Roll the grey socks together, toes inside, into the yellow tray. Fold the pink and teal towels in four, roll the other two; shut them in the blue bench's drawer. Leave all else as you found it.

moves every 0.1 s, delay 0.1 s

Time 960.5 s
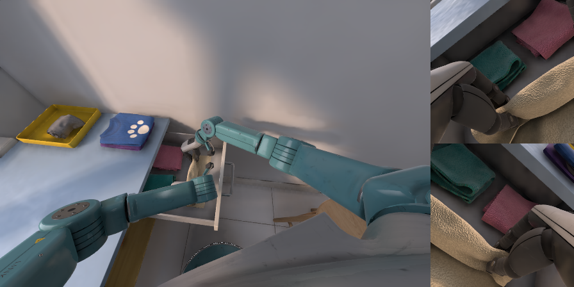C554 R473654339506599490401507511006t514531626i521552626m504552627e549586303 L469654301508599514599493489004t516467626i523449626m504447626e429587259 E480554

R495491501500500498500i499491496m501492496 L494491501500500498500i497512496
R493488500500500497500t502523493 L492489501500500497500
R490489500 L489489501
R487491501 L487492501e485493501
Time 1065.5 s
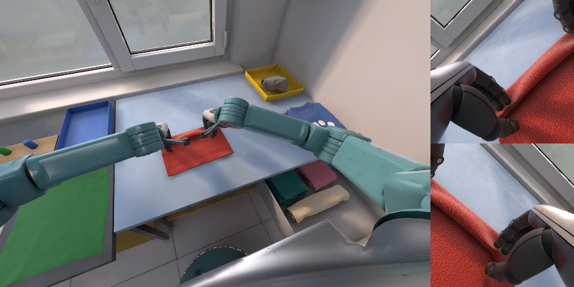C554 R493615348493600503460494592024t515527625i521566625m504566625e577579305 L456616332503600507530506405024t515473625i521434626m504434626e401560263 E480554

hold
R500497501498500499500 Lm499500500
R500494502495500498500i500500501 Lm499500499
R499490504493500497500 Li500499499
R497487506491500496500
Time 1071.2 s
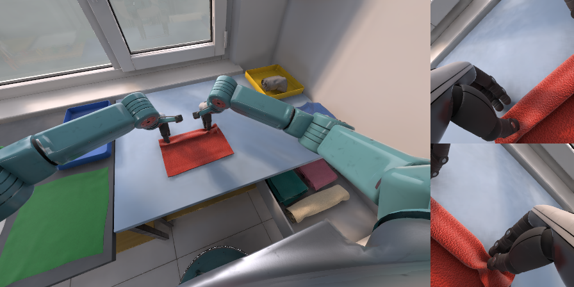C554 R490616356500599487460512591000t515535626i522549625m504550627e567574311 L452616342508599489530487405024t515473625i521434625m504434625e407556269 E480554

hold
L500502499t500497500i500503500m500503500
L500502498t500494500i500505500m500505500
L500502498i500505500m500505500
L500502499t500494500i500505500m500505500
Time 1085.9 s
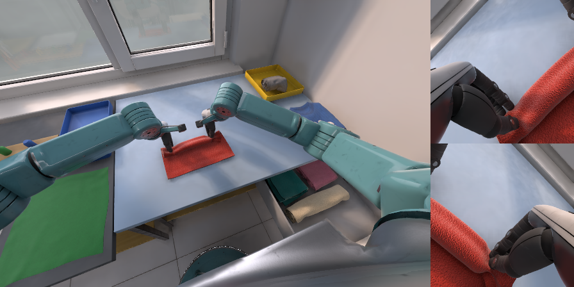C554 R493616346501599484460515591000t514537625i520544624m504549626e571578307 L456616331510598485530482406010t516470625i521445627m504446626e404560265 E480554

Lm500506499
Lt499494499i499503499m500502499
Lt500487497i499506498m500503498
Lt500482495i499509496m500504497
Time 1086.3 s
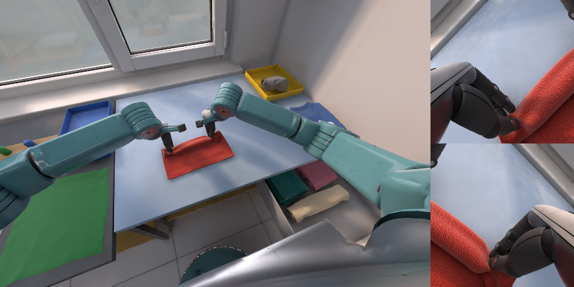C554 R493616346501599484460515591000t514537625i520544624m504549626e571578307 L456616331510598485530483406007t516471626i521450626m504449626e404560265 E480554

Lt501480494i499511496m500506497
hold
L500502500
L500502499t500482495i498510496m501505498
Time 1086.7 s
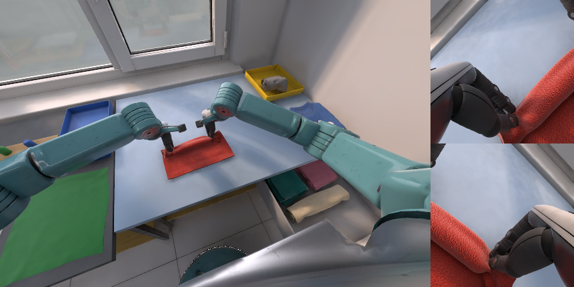C554 R493616346501599484460515591000t514537625i520544624m504549626e571578307 L456616331510598485530482406001t516468625i522452625m504451625e404560265 E480554

hold
L500502499
Lt500481494m500506497
L500502498
hold
L501502498i497511495
hold
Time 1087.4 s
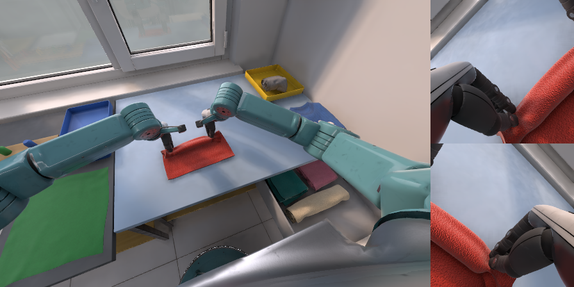C554 R493616346501599484460515591000t514537625i520544624m504549626e571578307 L456616330510598485530483406000t517467625i522452625m503451625e404560265 E480554

hold
L500502499
hold
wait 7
R501500501499500499500t502515495i500496498m501494497
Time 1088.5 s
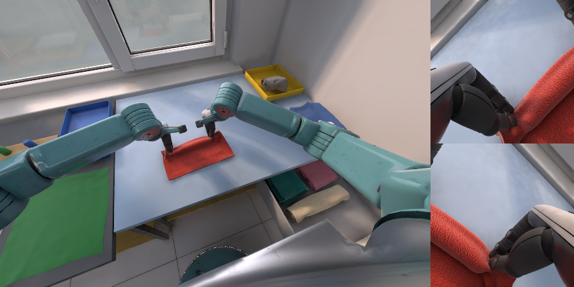C554 R493616346501599484460515591000t514537625i520544624m504549626e571578307 L457616330510598485530483406000t515466625i519451625m503451625e404560265 E480554

R500497501497500499500t502506497i501505501m500503498
R499496501497500499500t501495499i501516502m500513499
R499495501497500499500t501491500i501521502m500516499 L499502499
R499495501498500499500t501489501i501519501m501514500
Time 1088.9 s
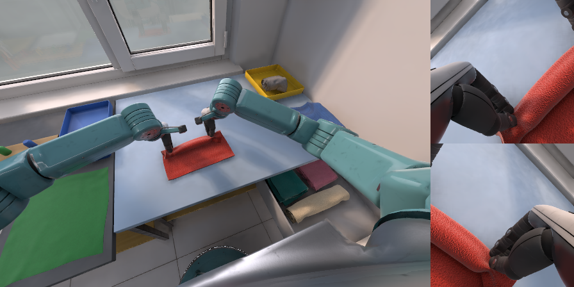C554 R493614346503598481461519590004t515536623i521552625m504557625e570577308 L457616330510598485530483406000t515466625i519451625m503451625e404560265 E480554

R498495501498500499500t500493501i500514499m500507500
R499496501497500498500i500505500
R499497502497500498500i499500500
R499497502497500499500t500501500i500498500
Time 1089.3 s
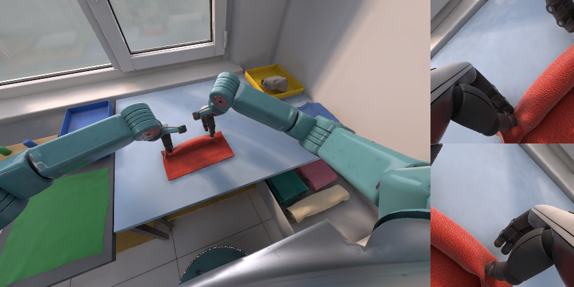C554 R493612346505597477461523589026t515527625i521568625m504567625e568576309 L456616330510598485530483406000t515466625i519451625m503451625e404560265 E480554

R499497501t500501500
R500498501499500499500
R500500500
hold
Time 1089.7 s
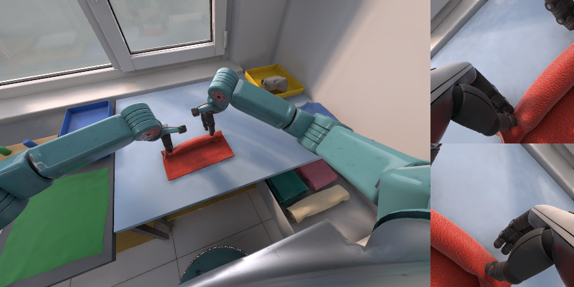C554 R493611347506597475462525589024t515527625i521566625m504567625e566575310 L456616330510598485530483406000t515466625i519451625m503451625e404560265 E480554

hold
hold
R500505499502500501500
R501510497504500502500
R502512496505500503500
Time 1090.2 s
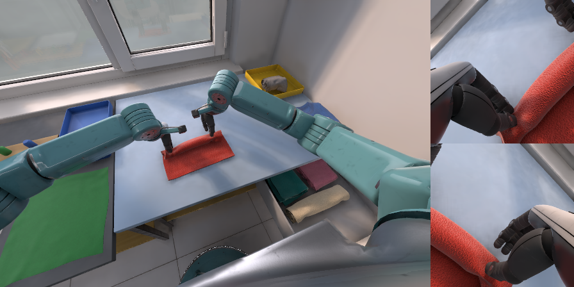C554 R493613346505597477461523589024t515527625i521566625m504567625e567575310 L456616330510598485530483406000t515466625i519451625m503451625e404560265 E480554

R501511497505500503500
R501507498
R500503499501500500500
hold
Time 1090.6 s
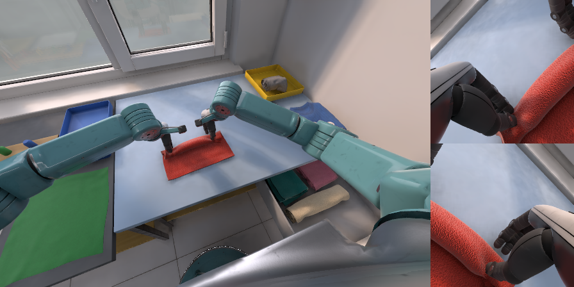C554 R493616345502598482461517590024t515528625i521566625m504567625e570578308 L456616330510598485530483406000t515466625i519451625m503451625e404560265 E480554

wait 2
Rt500505500i500496500m500495500
R500502499
Rt501505500m500495500
Rt501506500i500496500m500495500
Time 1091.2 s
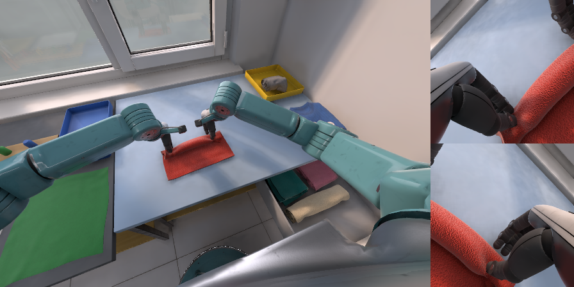C554 R493616345502598482460517590019t514530625i521563625m504563625e570578308 L456616330510598485530483406000t515466625i519451625m503451625e404560265 E480554

Rt501506499m500495500
Rt501507499i500496500m500495500
Rt501502499i500496500m500495500
Ri500495500m500494499
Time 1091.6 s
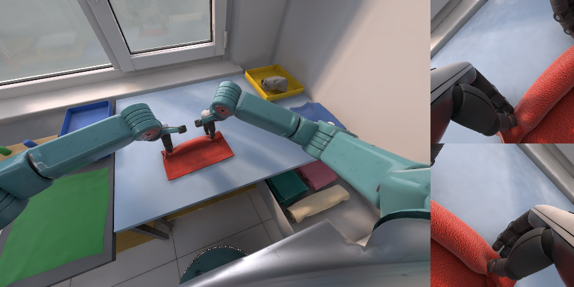C554 R493616345502598482460517590012t514532625i521560625m504559626e570578308 L456616330510598485530483406000t515466625i519451625m503451625e404560265 E480554

Ri500495500m500493499
Ri500494499m500493499
Ri500493499m501493499
Rt500503500i500493500m501492499
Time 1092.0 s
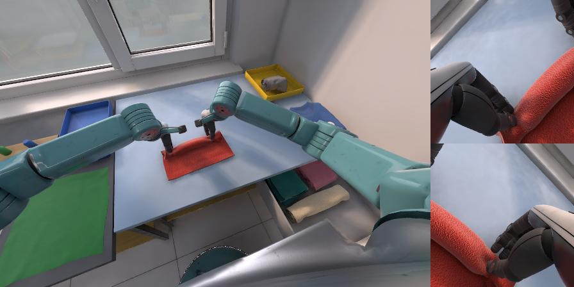C554 R493616345502598482461517590010t515530625i521556626m503554627e570578308 L456616330510598485530483406000t515466625i519451625m503451625e404560265 E480554

Ri500493499m501497498
Rt500504499i499493498
Rt501510498i499495498m500494497
Rt501516496i499493497m500492497
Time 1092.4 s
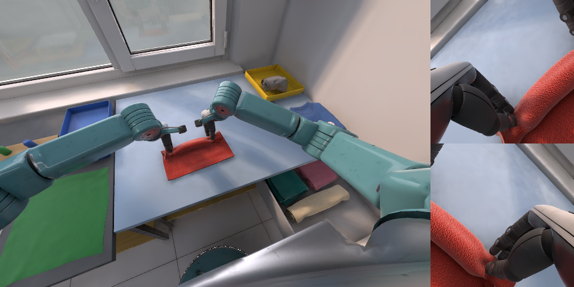C554 R493616345502598482461517590009t515528626i522552626m504552626e570578308 L456616330510598485530483406000t515466625i519451625m503451625e404560265 E480554

Rt502521494i499490496m500491497
hold
Rm501495498
R501502499
Rt501515495
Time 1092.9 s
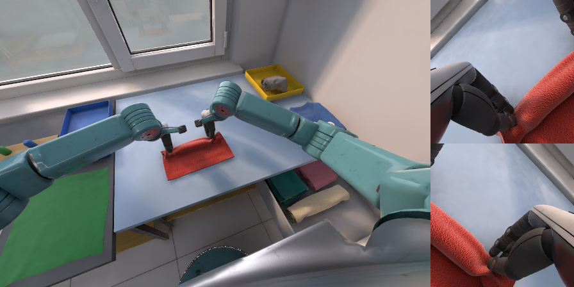C554 R493616345502598482461517590000t515534624i522549625m504547625e570578308 L456616330510598485530483406000t515466625i519451625m503451625e404560265 E480554

hold
R501502499
hold
R501502499
hold
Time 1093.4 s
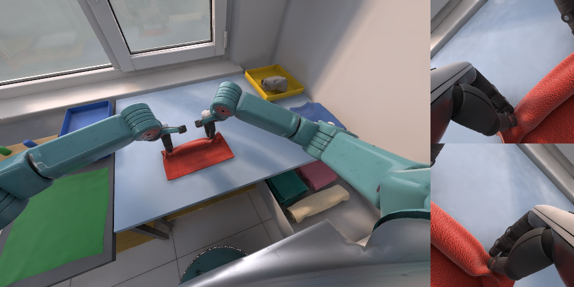C554 R493616345502598482461517590000t516535624i522549625m504547625e570578307 L456616330510598485530483406000t515466625i519451625m503451625e404560265 E480554

R501502499
hold
R501502499
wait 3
R501500499503500501500 L499501499503500502500
R501499499507500503500 L499499498507500503500e495498498
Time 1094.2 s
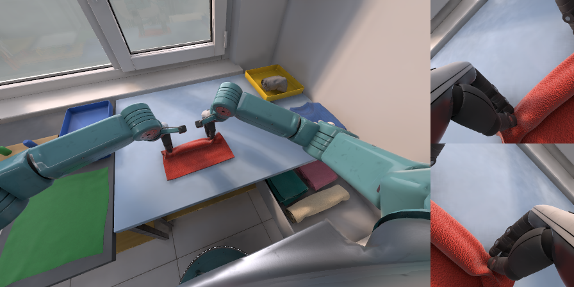C554 R494616345502598483461517590000t516535624i522549625m504547625e570578307 L456616330510598485530483406000t515466625i519451625m503451625e404560265 E480554

R501497498511500505500 L500497497512500504500
R502495497514501506500m500494497 L500495496515500505500
R502493495516500507500 L502493494516500505500
R502493494516500507500i499494497e518504489 L502493493516499505500
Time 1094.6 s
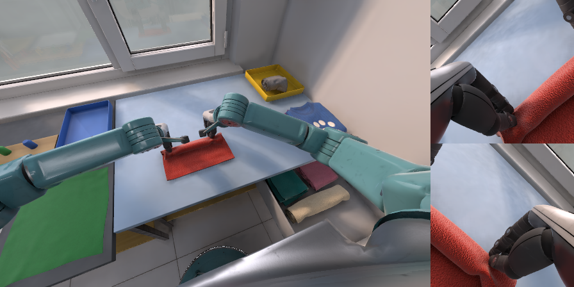C554 R494614344494600500460498592000t516538623i521547624m504547626e575580304 L456614329504600503530502405000t515466625i519450625m503451625e401560263 E480554

R502495495513500505500 L502495494513500504500
R502496497509500504500 L501497496510500503500
R501498499505500502500 L500498498
hold
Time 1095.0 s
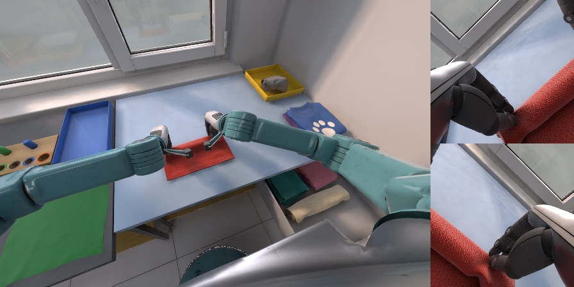C554 R494611343487598517461480590000t516539623i521547624m503547626e582582300 L457612327499598521530520407000t515466625i518450625m503452625e400563260 E480554

L500500500500500500500
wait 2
R498498500496500498500t501509497i499496499m501497498
R497496501492500497500t500500499i500506501m500507499
R496495501490500496500t500489501i501519502m500516500
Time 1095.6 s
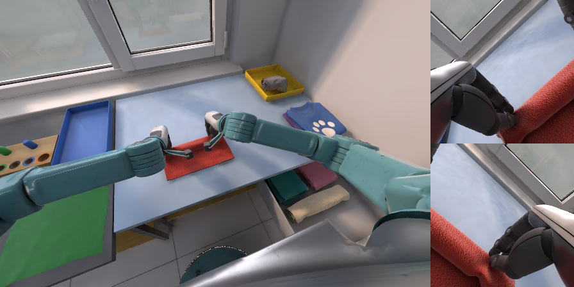C554 R494611343488598515461481590000t516539623i521548624m504547626e581582301 L457612327498598521530520407000t514466625i518450625m503452625e400563260 E480554

R496495502490500496500t500486501i500519500m500519500
R496497501490500496500i500516500m500515500
R496499501490500495500i499509499m501508500
R496500501490500495500
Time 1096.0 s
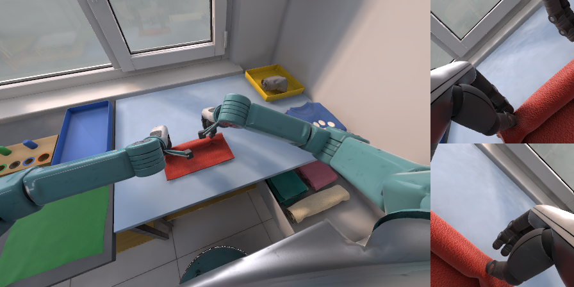C554 R493610343494600501460497592024t515527624i522566626m504566625e576579305 L457612327498598521530520407000t514466625i518450625m503452625e400563260 E480554

R496500500490500496500
R496501500490500496500m500501500
R496501501491500496500
R496503500491500496500
